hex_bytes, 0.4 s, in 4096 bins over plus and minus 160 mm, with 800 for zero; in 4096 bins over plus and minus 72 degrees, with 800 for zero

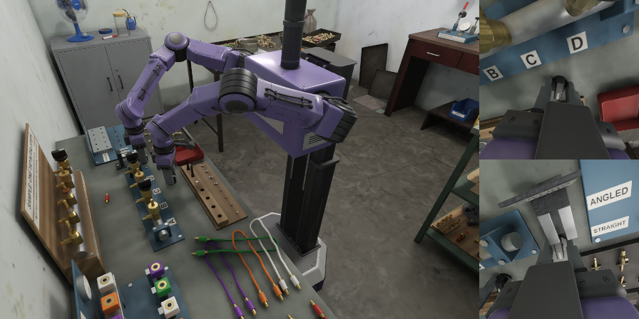R -394 688 917, 0 100 0, -37 0 93, 30. L -258 687 793, 0 100 0, 0 0 100, 30. Base. Camera 1548, -1 61 79, 100 1 0

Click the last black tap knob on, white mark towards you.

800800800800800800FFF8038027FE800800800FFF800800800
